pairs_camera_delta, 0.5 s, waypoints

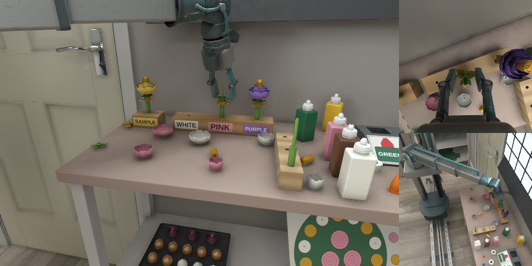R 68 -112 712, 19 76 63, 86 19 -48, 41. Base. Camera 1077, -1 -92 -38

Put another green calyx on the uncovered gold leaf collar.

position x=+0 y=+2 z=+1 grip=+10 | base forward=+0 left=+0 turn_left=+0.0
